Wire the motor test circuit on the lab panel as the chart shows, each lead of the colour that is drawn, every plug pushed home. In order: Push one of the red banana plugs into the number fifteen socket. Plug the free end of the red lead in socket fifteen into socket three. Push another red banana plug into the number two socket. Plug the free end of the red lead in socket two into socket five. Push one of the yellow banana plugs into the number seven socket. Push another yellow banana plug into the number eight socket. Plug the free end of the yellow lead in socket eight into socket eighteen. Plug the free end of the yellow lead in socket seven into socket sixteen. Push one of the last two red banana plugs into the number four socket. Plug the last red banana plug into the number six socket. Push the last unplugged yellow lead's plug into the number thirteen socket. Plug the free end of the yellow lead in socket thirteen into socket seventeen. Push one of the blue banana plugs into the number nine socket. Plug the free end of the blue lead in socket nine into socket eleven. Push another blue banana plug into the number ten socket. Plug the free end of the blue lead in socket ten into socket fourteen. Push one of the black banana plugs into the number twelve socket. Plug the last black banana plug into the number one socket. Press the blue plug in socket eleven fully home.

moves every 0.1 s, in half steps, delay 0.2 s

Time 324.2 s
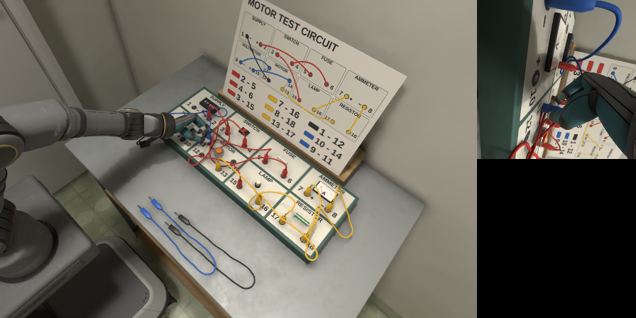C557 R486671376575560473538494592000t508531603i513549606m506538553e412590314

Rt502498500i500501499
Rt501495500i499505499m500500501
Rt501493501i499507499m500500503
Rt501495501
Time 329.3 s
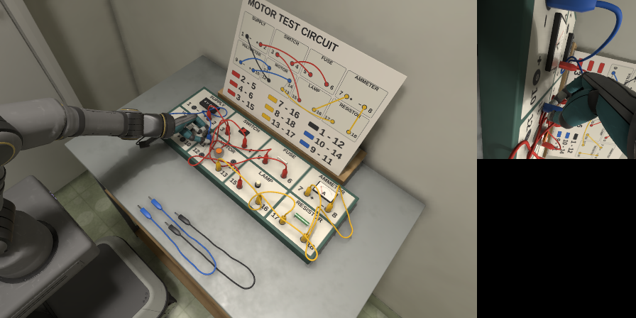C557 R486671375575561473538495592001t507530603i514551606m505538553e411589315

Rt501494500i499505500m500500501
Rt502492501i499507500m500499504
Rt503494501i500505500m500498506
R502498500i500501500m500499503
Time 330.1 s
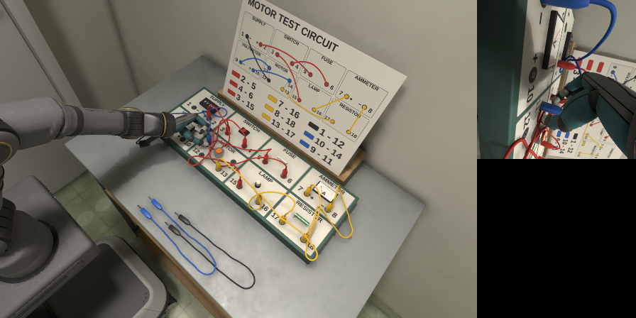C557 R486670375574561473538495592012t512522604i513558605m505536558e410589314

Rt500504500
Rt500504500i500495500
Rt500504500i501495500
Rt500504500i501495500
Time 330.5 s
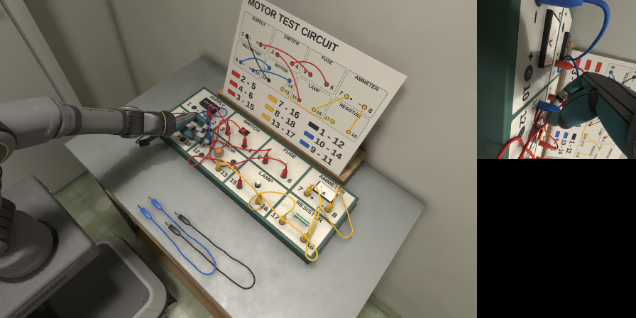C557 R486669375575561473537495593004t513528604i513553605m505536562e409588314

Rt500506498i501494498
Rt502519492i503481492m500500498
Rt504531484i506470483m500500497
Rt505533480i507468480
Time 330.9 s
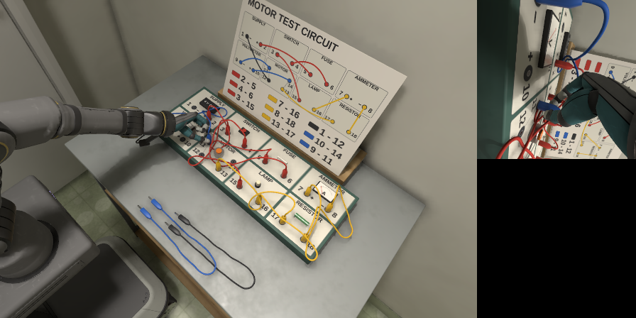C557 R486669375575561473537495593001t513530605i513550606m505536562e409588314

R500502500500506500500t505534481i507467480m500500497
R502504502500514500500m500500497
R502510504502526500500t505533481
R504516504502538502500m500500497
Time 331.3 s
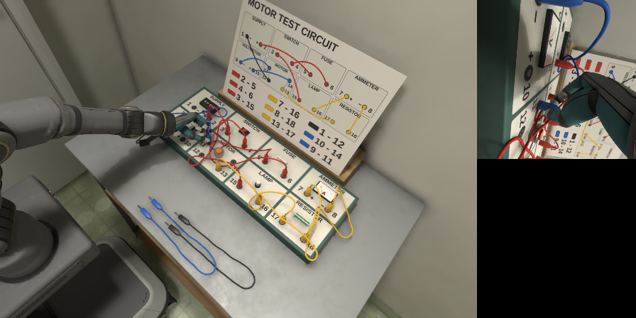C557 R486669375574561473538495592000t512531604i513549605m505536559e409589314

R504520504500548502500
R504524504500552502500
R502528502498548502500t508533481i507468480m500500498
R502528500498540502500
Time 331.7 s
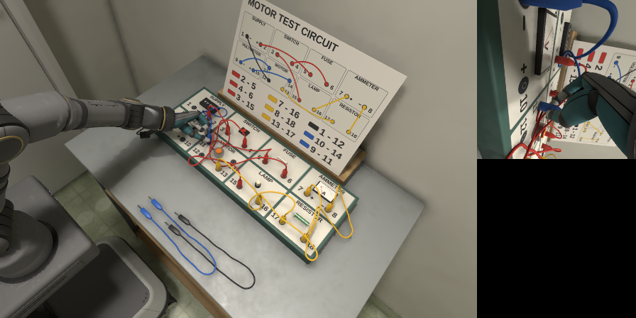C557 R486670376568561460555494583000t510532604i513549605m505537556e412591318

R502526498498528504500
R502520498t513532481m500501498
R502510496t511532482e512510501
R502498496t509525488i505474486
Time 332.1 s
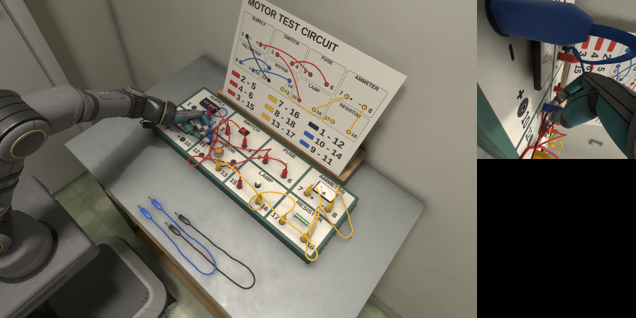C557 R486672376559561447570494571000t505533603i513549605m505537554e416595323

R502492496t503509497i501490497m500499501
R502488496t500499500i500501500m500499501
Rt500499500
Rt500499500i500502500
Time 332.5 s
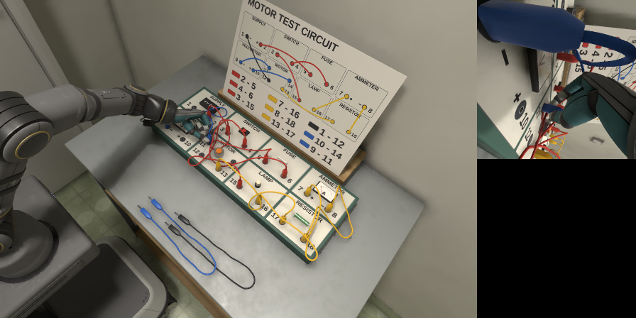C557 R486671376557562446572495569000t505531603i513550605m505537553e417596323

R502494498t500499500i500502500
Rt501493500i500505500m500500502
Rt504491500i499507499
Rt506493501i500505500m500500506
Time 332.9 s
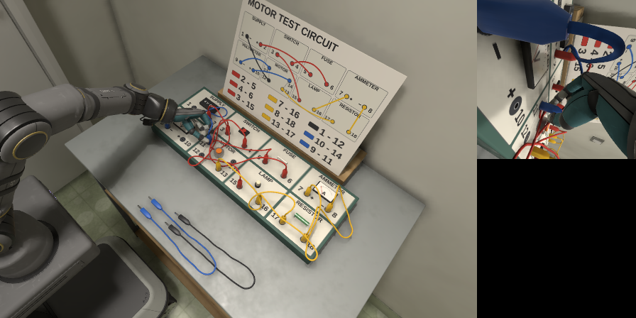C557 R486670376557562446572495569003t505529603i513553605m505537554e416595323

Ri499501500
R491484510t504499501m500500505
R479464521m500500503
R460428530504500502500i500499500
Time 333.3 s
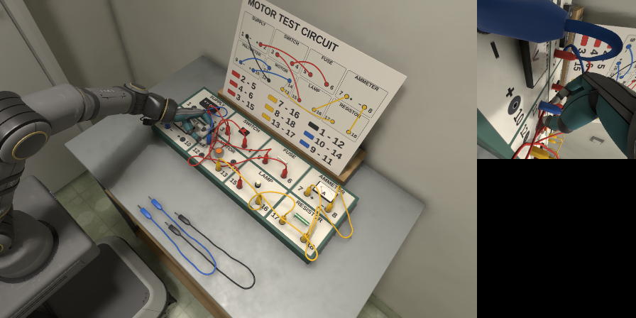C557 R486670375557562446572495569013t511521604i513558605m505536559e416595323

R446398529510500509500m500500502
R444390495523498523500
R449404453536496540500
R457434421545494549500
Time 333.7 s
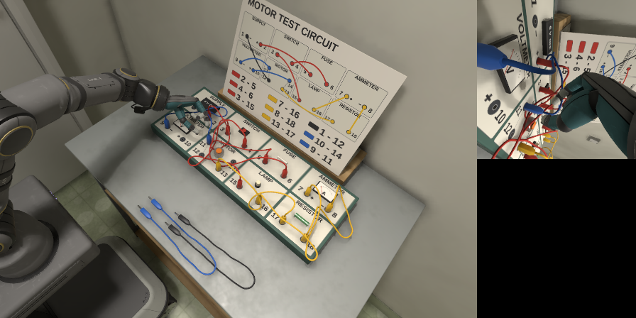C557 R480660379556564447572495569013t512521605i512557605m505536562e412592322

R463462412549494551500
R467480414547496547500
R473490416547496545500
R477492414548498543500
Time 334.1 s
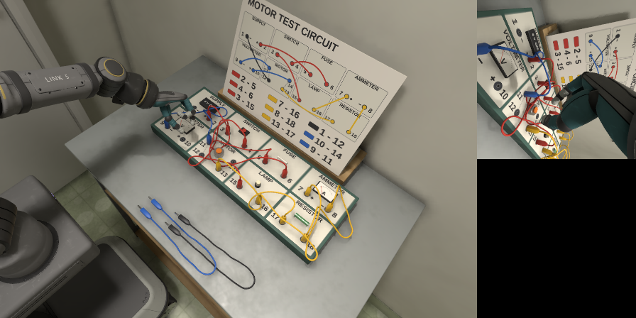C557 R473651369538585464571498571013t512521605i513557605m505536563e394583310

R479494411549498545500
R478496403553498551500
R472510396557496557500
R468536392561494560500
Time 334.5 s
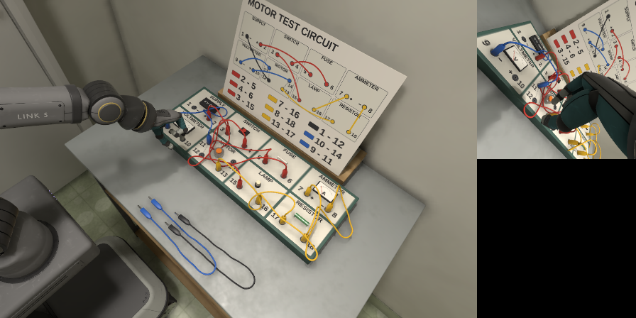C557 R468651357517598485570499571013t512521605i513557605m505536563e380581306

R466562390560494562500
R469582388560494562500
R469592388560496562500
R467596388558496562500
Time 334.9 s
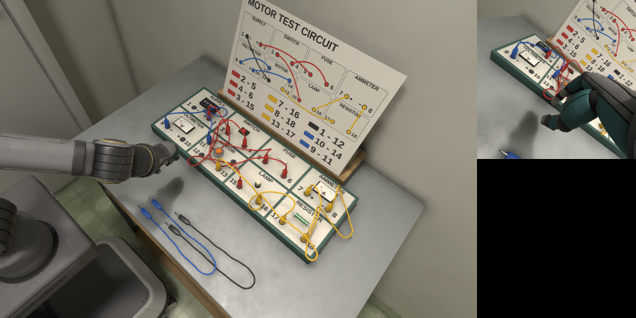C557 R462656341485598514569500573013t512521605i513557605m505536563e381581302

R468592396555498557500
R471578412545498549500
R480560435534500536500
R486536461521500523500
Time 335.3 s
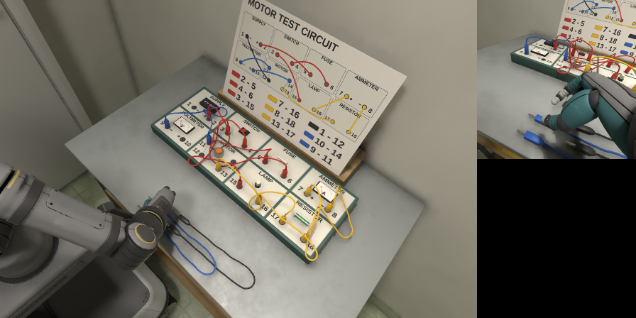C557 R456670326456580540567500574013t512521605i513557605m505536563e400584301

hold
hold
hold
hold
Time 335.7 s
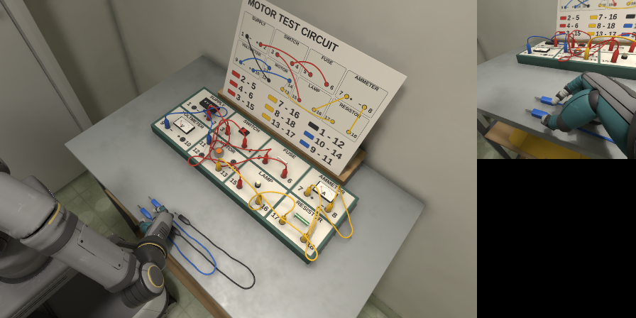C557 R454675320446568549567499574013t512521605i513557605m505536563e413589297

R498506504
R493514510
R489524515500498500500
R487530519t500503500i500497500
R485530517t500505500i500495500
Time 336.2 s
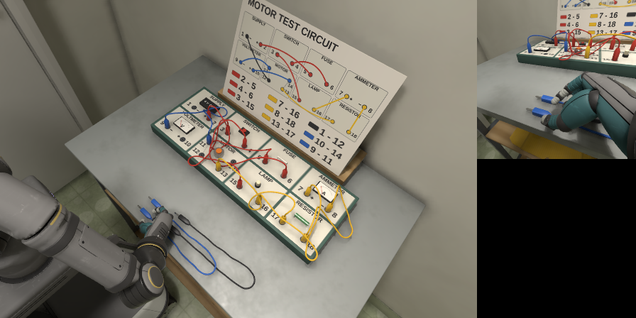C557 R453676320446568549567500574013t512521605i513557605m505536563e413590297

R487528515t500505500i500495500
R491520510t500505500i500495500
Rt501505500i501495500
R498504504t500505500i501494500
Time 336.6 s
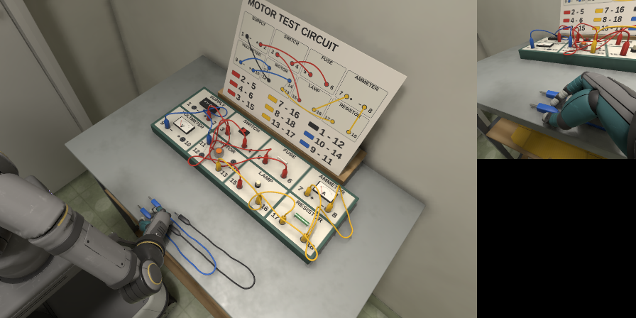C557 R451681322446568549567500574006t512526605i513552605m505536563e415590298

Rt499505500i501494500
Rt499504498i501495498
R498500504t499511496i501489496m500500498
R500478506496500498500t500517493i502484492m500500497
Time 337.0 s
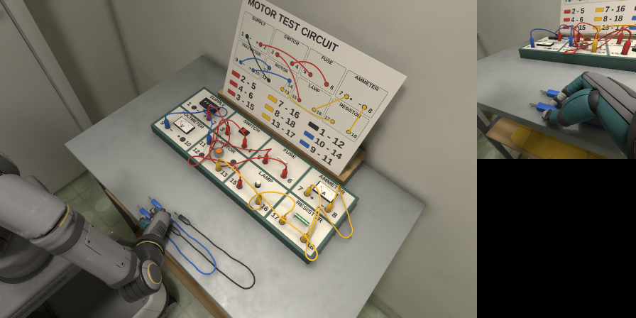C557 R451681323446568549567499574002t514528605i514549606m505536563e415591298

R501450514492500494500t501518493i503483493
R510422535481500481500t501516494i503485494m500500497
R515408559470500468500t501510497i502490497m500500497
R521408581459500455500t501511496i499488495
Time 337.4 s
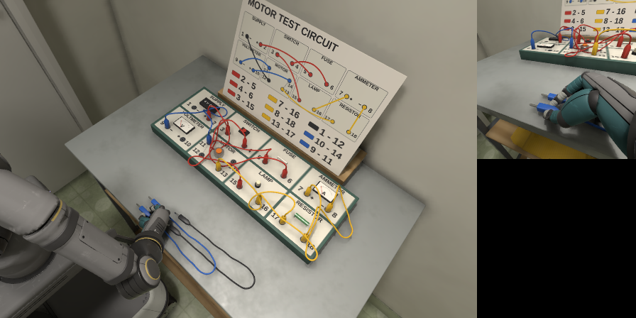C557 R451678324447570548567500574000t513530604i515548605m506536560e413589298

R522414593453500449500t502508498i500491497m500500497
R522420597449500445500
R524422598449500443500m500500497
R524422598449500441500i501491497
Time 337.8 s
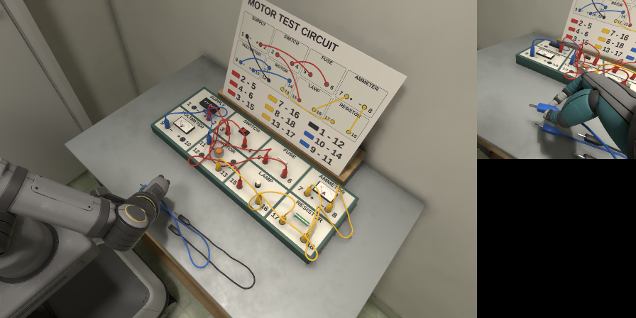C557 R454665335464588531567501575001t513529604i513549606m506536557e393582301

R524426598449500441500t501510497i501489496m500500498
R524438598449500441500t501512496i501488495m500501498
R524456600449500443500t501510497i501490497
R524474600451500443500t502512496i502488496
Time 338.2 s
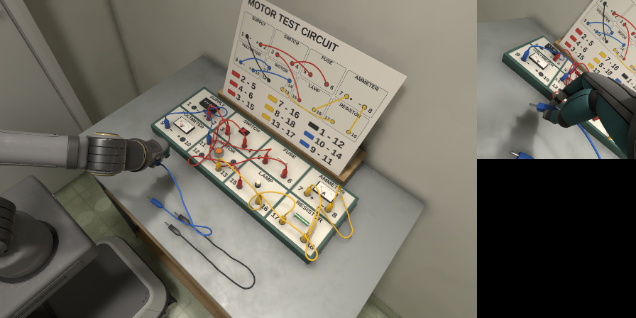C557 R458655348492600505567502575001t514529605i513549606m506537554e378581301

R524488602451500443500t502514495i502487495
R522496597453498445500t502516494i503485494
R522502593453498447500t502518493i503483492
R523518586457498449500e634512512
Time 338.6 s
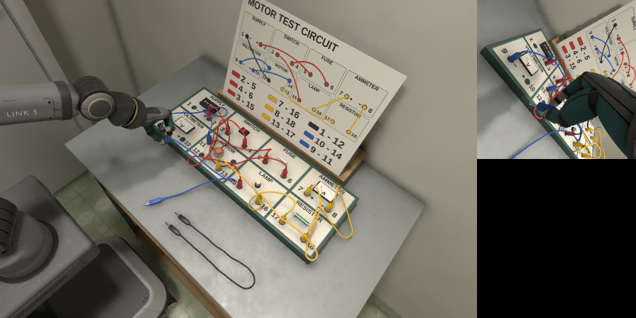C557 R462651362521595478567503574001t514529604i513549606m506537553e377581305

R525540582461500450500
R524558566474500458500i503483493
R517572545488500469500
R509566523
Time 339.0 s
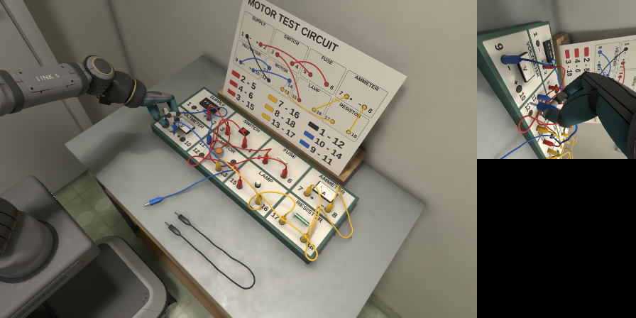C557 R466654373542580457567504574001t514530604i513548605m506537553e393582309

R502546508
Rt501514495i503485494
Rt500508498i501490497
Rt500507498i501491497
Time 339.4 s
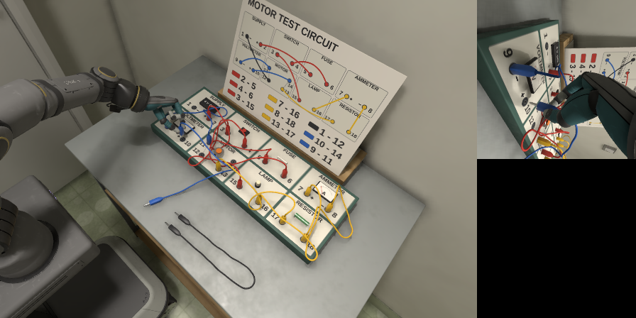C557 R467663378550573454568500574001t514530604i513549605m506537553e408588313

hold
Rt500509497
hold
R502502500496500500500
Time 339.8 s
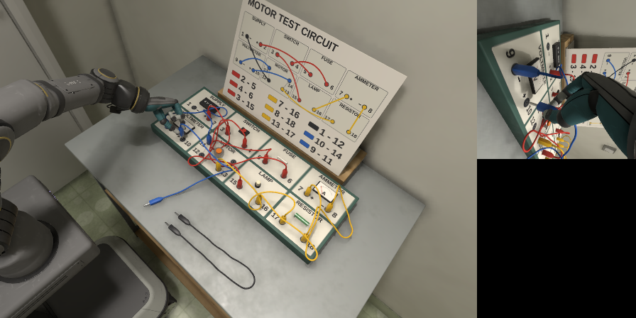C557 R467663378550573454567500574002t514529605i513549605m506537553e409588313

R502506500492500498500
R502508500
R500510500494500498500
R500510500
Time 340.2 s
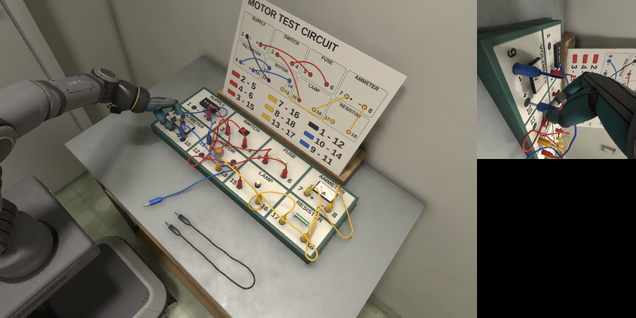C557 R467664378551572453567501574002t514529604i513549605m506537553e409588313

R500512500
R502514500
R502516500
hold
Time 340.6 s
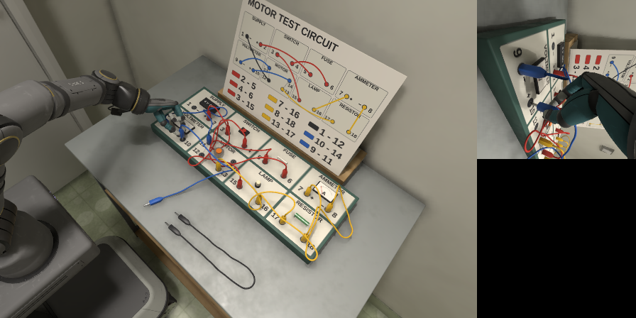C557 R467666378551571452567502574002t514529604i513549605m506537553e411589314

R500508500t501509497
Rt502511497i502489496
Rt500513496i502487495
Rt501514495i503485494
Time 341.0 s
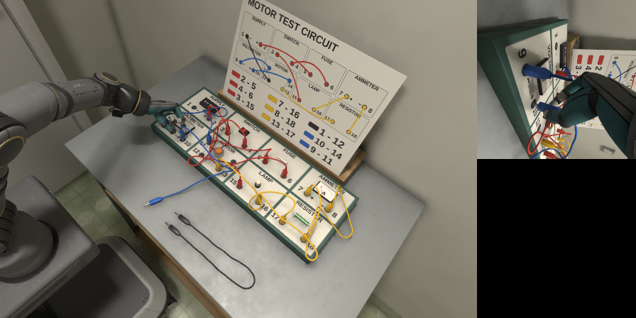C557 R467667378552571451567502574001t514529604i513549606m506537553e412590315

Rt501516494i503484493
Rt501519492i503480491
R502502500t503529485i505471484
R502504500t504534481i506466479
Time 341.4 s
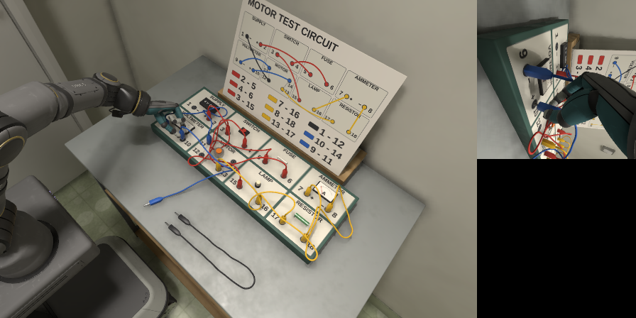C557 R467667378551571452567502574001t514530604i514549605m506537553e412590315

R500510498i505466478
R500514498
R500520498t505534480
R502524498
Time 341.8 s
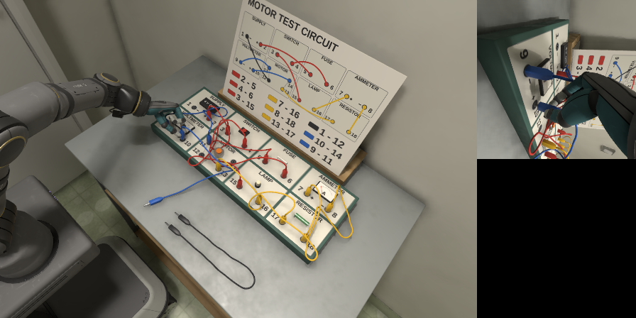C557 R467668378552571452567501574000t513531604i514548605m506537553e412590315

R502526498
R502526498
R502522498
Rt506533481
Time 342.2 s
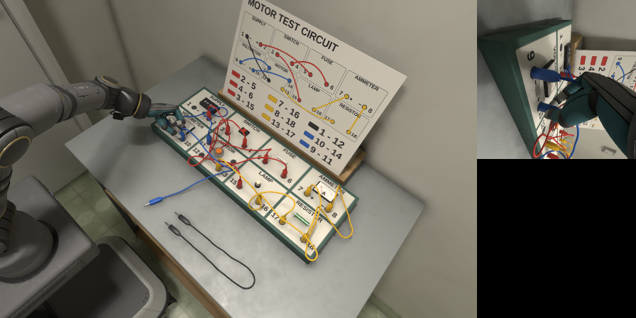C557 R467670378552571452567501574000t512531604i513548605m506537553e413591316

R504510496t506527486i506472484m500500501
R504500496t504510496i502489495m500498503
R504498496t504494500i500505499m500499506
Rt503491501i499508500m500500508e502500494
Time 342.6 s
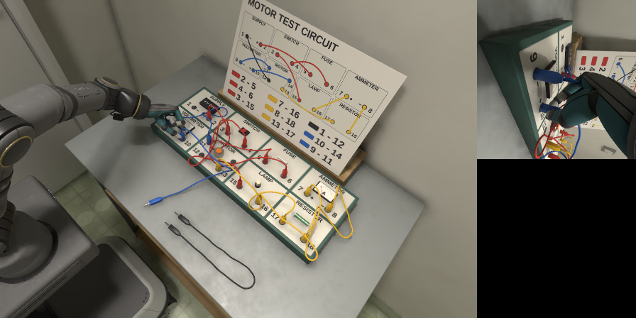C557 R467670378552570452567501574000t510531604i513549605m506537553e414592317

Rt503490501i500509500
Rt501493501
Rt500497500i500502500
Rt499500500m500500501
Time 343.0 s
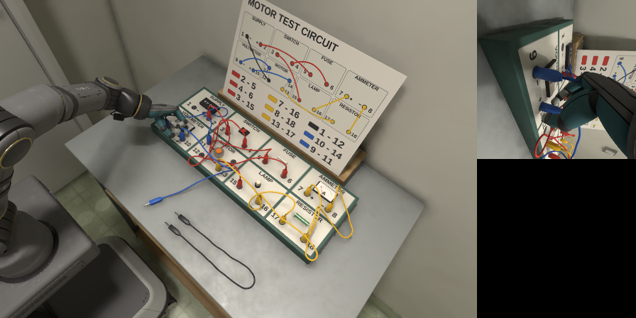C557 R467670378551571452567502574012t513522604i513557605m506537561e414591316

R500498500i500499500
R494482508
R483462517
R468426526502496502500
R458396530506494506500
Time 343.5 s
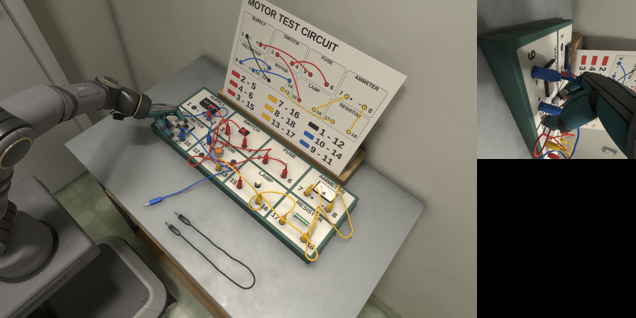C557 R467669378551571452567502574013t512521604i513558605m506537562e414591316

R463396514511488513500
R473418490517482521500
R486446469518478527500
R493468457520476531500
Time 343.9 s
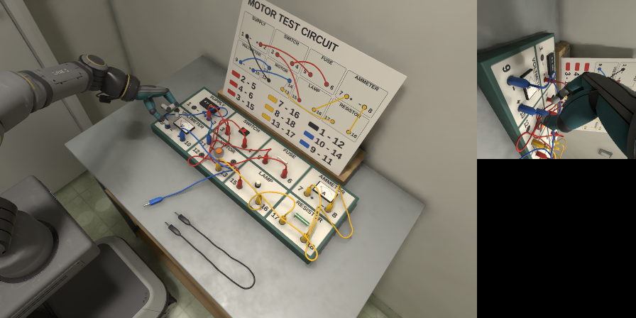C557 R461656382550574456565502576013t512521604i513558605m506537562e406587313

R499480454522474531500
R505486452524474533500
R509486450526472534500
R509486442528468542500
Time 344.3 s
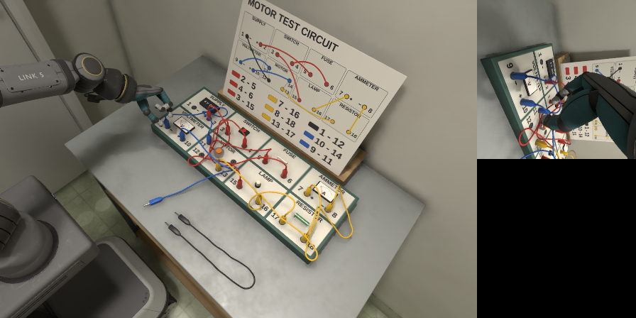C557 R459652376541585469554505584013t512521604i513558605m506537562e385582309

R508490434529464548500
R508494430529458556500
R506496428528454562500
R506498428524452566500
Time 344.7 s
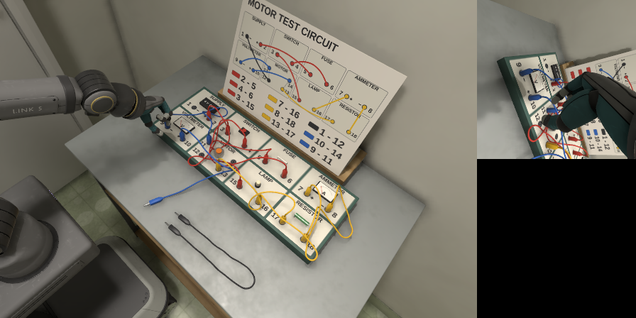C557 R460650367525596485540504592013t512521604i513558605m506537562e379581306

R506502426520452567500
R507516424514452569500
R507534422508452571500
R505554422504452570500
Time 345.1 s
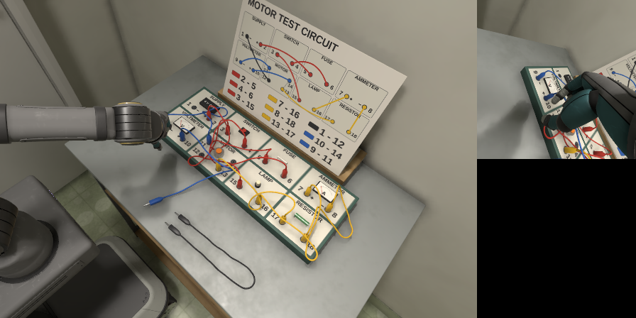C557 R460650357495600499516501599013t512521604i513558605m506537562e389581305

R505568424500452570500
R504586426496454568500
R504602430492456566500
R503604442491462556500
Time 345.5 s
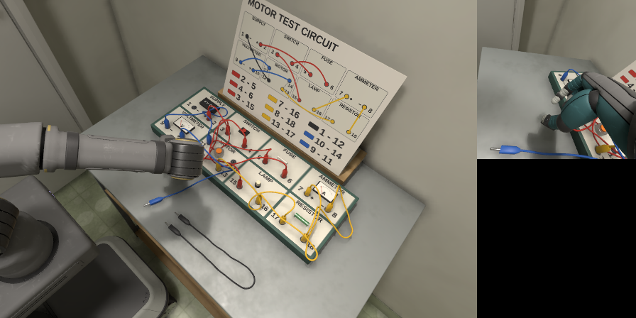C557 R460657345461592496491501600013t512521604i513558605m506537562e409587305

R503596454489472543500
R500568472492482526500
hold
hold
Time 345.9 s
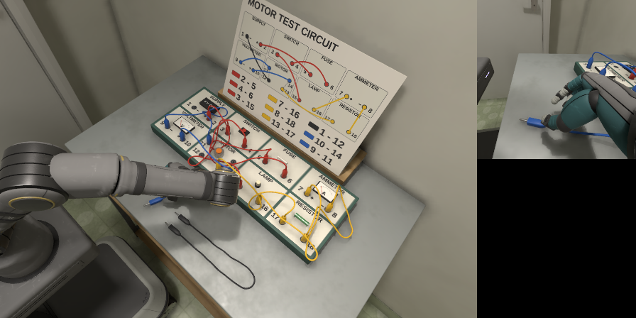C557 R460672336438577482472500596013t512521604i513558605m506537562e429601305

hold
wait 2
R496506500
R492514498
R486524497500498502500
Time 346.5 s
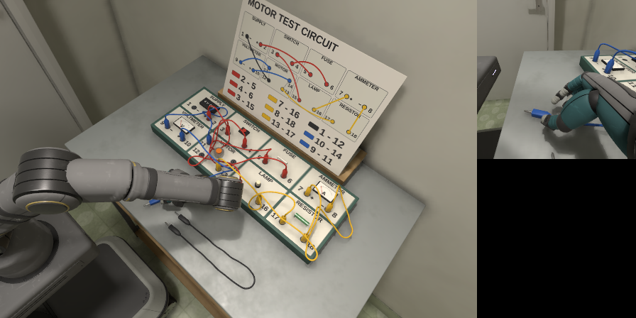C557 R460675335437574479469500595013t512521604i513558605m506537562e432605305

R482530495t500503500i499499500
R482532495t500505500i499497500
R484528495i500497500
R490520497t500504500i500496500
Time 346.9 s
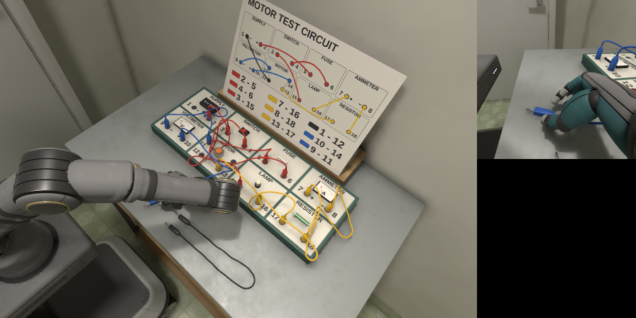C557 R458678334436574479469500595013t512522604i513557605m506537562e433606305

Rt500504500i500496500
Rt500504500
R498504500t499504500i500496500
Rt499505500i501496500
